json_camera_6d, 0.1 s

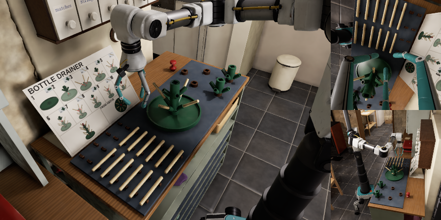R -101 -34 823, 1 74 67, -66 -50 56, 52, tips 0 -32 200, 28 16 200, -28 16 199. Camera 723, 0 -75 -66
{"arm": {"position": [-0.101, -0.034, 0.823], "rotation": [-0.750, 0.449, -0.486, -0.661, -0.495, 0.563], "gripper": 0.052, "thumb": [0.000, -0.032, 0.200], "index": [0.028, 0.016, 0.200], "middle": [-0.028, 0.016, 0.199]}}

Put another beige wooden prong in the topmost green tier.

{"arm": {"position": [-0.151, 0.039, 0.819], "rotation": [-0.696, 0.481, -0.533, -0.718, -0.463, 0.519], "gripper": 0.051, "thumb": [0.000, -0.032, 0.200], "index": [0.028, 0.016, 0.200], "middle": [-0.029, 0.016, 0.199]}}
